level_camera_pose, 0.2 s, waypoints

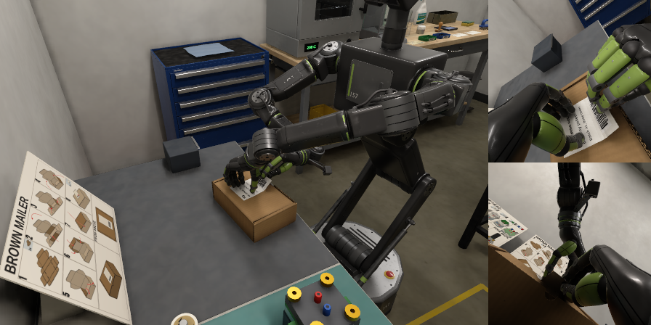R 45 594 803, -77 44 -47, -33 -90 -30, 0, tips 15 43 124, 21 54 125, 4 53 125, -12 52 121, -27 51 109. L -11 602 768, -1 100 -1, 62 0 -78, 36, tips 18 -21 125, 21 -71 125, 4 -72 125, -12 -73 122, -28 -75 109. Base. Camera 687, -2 56 83, 100 3 0
R511649451423544453467410470000t500500500i500500500m500500500r500500500l500500500 L497650442499600499562500422036t500500500i500500500m500500500r500500500l500500500 B500500500

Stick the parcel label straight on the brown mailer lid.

R511648451423544453467410470000t501513496i499491496m500496497 L495653440500600498562499422037t497500499i499497501l500499500
